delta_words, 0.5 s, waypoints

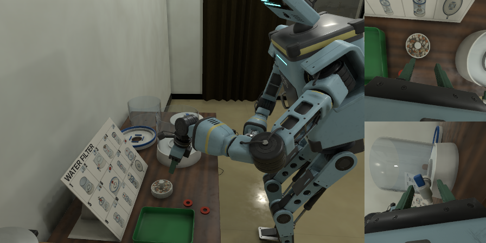R 106 678 1091, -100 0 9, 3 94 34, 58. L -52 642 850, -28 96 9, 29 -1 96, 50. Base. Camera 761, -1 46 89, 100 3 0

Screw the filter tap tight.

R right 1 down 1 away 1 tipaway 10 tipright 1 open 38 L up 1 B500500500
